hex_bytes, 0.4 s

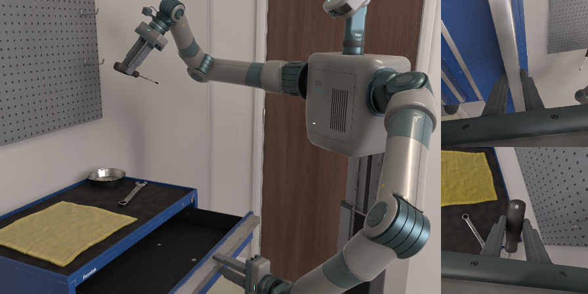R -327 145 1557, -62 77 -14, -59 -35 73, 31. L -4 648 1121, -73 0 69, 0 -100 0, 24. Camera 727, 0 27 96, 100 0 0

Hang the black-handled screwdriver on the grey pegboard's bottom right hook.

8369DD78B69D772B70D4C800800800800800800FFF
